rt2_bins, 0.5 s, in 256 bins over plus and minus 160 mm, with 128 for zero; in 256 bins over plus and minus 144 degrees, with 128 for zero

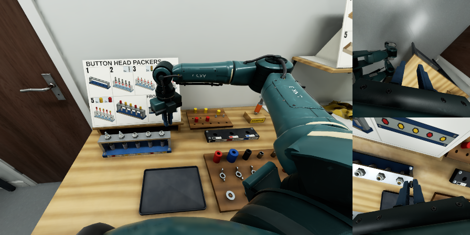R 472 -219 138, 0 -2 -100, 4 -100 2, 10. L 330 330 238, 1 1 -100, 100 0 0, 29. Base. Head -30 39. Camera 103 -43 493, 67 -39 -63, -51 -86 0

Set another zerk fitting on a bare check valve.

0 154 218 126 128 128 157 240 128 128 128 128 128 128 187 128 128 128 128 128
